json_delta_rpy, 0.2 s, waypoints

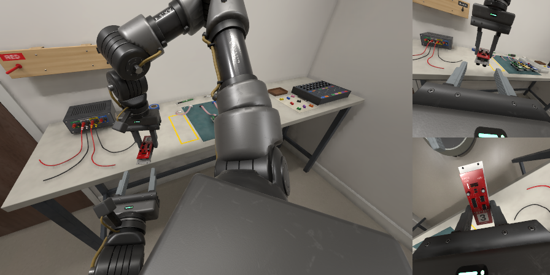R 407 -373 129, 0 -1 -100, 90 44 0, 39. L 352 -264 123, 50 -86 0, -86 -50 0, 62. Camera 82 -79 484, 28 -72 -64, -93 -36 0

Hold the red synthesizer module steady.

{"right": {"position": {"x": 2.6, "y": 7.1, "z": 1.8}, "rotation": {"roll": 0.5, "pitch": 0.2, "yaw": 4.0}, "grip": 0.26}, "left": {"position": {"x": -0.8, "y": -0.7, "z": 0.7}, "rotation": {"roll": 0.0, "pitch": -0.2, "yaw": 0.0}}}
